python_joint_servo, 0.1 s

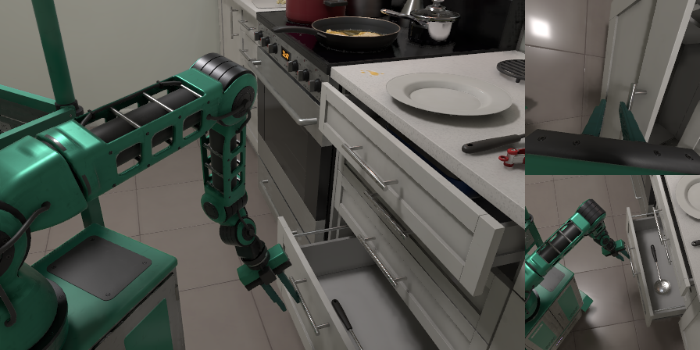R joints -80 79 12 96 35 -13 -51, 414 536 201, 41 24 -88, 63 63 46, 31. Camera 769 -245 1108, -42 75 -51, 87 49 0
arm.servo_j([-1.397, 1.380, 0.216, 1.675, 0.613, -0.227, -0.882])
arm.gripper.move(0.031)

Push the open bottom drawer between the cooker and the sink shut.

arm.servo_j([-1.363, 1.396, 0.179, 1.586, 0.556, -0.234, -0.958])
arm.gripper.move(0.032)
